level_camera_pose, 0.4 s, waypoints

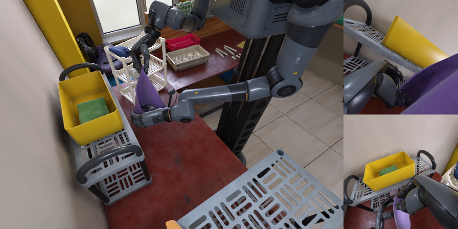R -124 378 563, 15 71 -68, -95 30 9, 0, tips 14 37 124, 24 52 125, 6 51 124, -13 48 121. L -163 547 507, -64 34 69, 72 -4 69, 39, tips 17 -19 124, 26 -74 125, 6 -74 125, -15 -74 122. Base. Camera 743, -2 75 66, 100 3 0
R469594391515571432405530509000t500500500i500500500m500500500r500500500 L459637377436534569572496569039t500500500i500500500m500500500r500500500 B500500500

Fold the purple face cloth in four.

Rt505522492i499485494m500494498r500501500 L459637377436534569572496569028t500494500i499506500m500506500r501506499
